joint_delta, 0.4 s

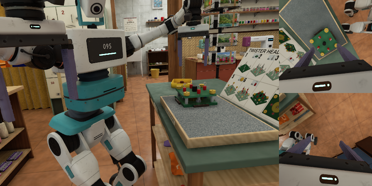R joints -3 110 25 116 -63 100 -147, 330 -386 219, 0 0 -100, 0 -100 0, 128. L joints 121 52 -99 102 -68 101 -27, 428 261 221, 1 0 -100, -98 -21 -1, 100. Torso joints 261. Base. Camera 707 -564 333, -56 78 -28, 82 57 -6

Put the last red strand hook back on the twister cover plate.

L529522518507525546500499 B500500500
